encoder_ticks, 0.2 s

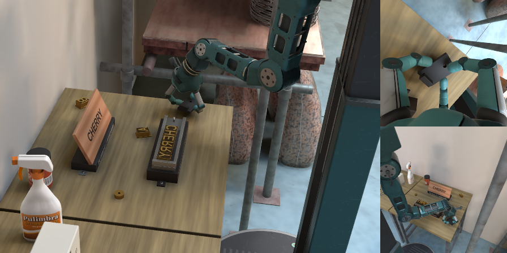R joints 40 -3 92 16 -58 121, 339 -241 773, -11 -30 -95, -98 -12 15, 40, tips 0 -33 138, 15 9 131, -29 17 138. Torso joints 749. Camera 227 1406 1791, 5 -83 -56, -99 -11 6
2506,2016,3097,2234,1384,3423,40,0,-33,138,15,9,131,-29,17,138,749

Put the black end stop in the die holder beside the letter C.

2533,1968,3212,2323,1343,3368,25,0,-21,132,15,9,131,-14,8,129,749
